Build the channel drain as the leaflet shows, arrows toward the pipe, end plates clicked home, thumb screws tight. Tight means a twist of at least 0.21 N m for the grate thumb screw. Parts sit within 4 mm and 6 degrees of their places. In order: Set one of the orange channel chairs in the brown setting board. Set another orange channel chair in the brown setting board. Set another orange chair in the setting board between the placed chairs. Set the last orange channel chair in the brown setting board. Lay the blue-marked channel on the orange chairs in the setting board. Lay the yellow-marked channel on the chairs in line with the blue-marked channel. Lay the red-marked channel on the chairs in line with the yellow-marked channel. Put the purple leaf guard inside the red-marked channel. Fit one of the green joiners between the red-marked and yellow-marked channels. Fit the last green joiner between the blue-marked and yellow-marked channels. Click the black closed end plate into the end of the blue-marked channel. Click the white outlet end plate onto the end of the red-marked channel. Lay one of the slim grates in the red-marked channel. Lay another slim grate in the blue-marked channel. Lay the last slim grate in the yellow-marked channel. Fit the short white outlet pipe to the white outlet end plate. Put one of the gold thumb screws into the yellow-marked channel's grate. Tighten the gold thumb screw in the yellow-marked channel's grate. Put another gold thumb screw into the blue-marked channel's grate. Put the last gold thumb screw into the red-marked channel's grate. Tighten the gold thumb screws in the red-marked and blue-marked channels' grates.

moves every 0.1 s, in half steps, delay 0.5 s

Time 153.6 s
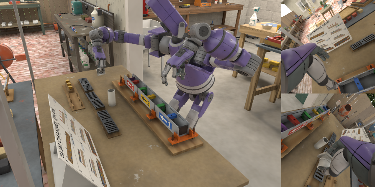C529 R431641595482598491544500410033t515522624i524570626m506570625r489543556e460611687 L531606479500600500587500550078t515500624i524407625m506407625r490460566e614597499

B482480481
B487485487
B492491492
hold
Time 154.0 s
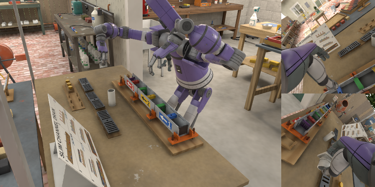C529 R431641627481598492536499407033t515522624i524570626m506570625r489543556e467611715 L520606502500600500591500542078t515500624i524407625m506407625r490460566e605597514

hold
R517502481 B500500500
R536502468500498500500
R561500450500496498500
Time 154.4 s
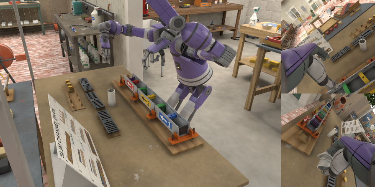C529 R432641646481598493531499405033t515522624i524570626m506570625r489543556e472611729 L514606516500600500593500537078t515500624i524407625m506407625r490460566e600597522

R580498429500494498500
R591498416502494498500
R593498416502492496500e467492450
R593498418500490496500
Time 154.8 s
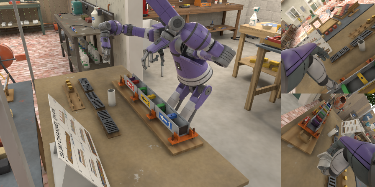C529 R435641643481598493531500405033t515522624i524570626m506570625r489543556e472611728 L514607516500600500593500537078t515500624i524407625m506407625r490460566e600597522

R593502418500490496500
R581510427502492496500
R566518440502492496500
R542522463500494498500
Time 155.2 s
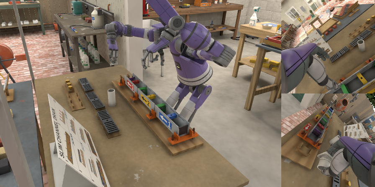C529 R452641629482598494535500406033t515522624i524570626m506570625r489543556e466611721 L514606516500600500593500537078t515500624i524407625m506407625r490460566e600597522

R517522485e495504488
R506516498
hold
hold
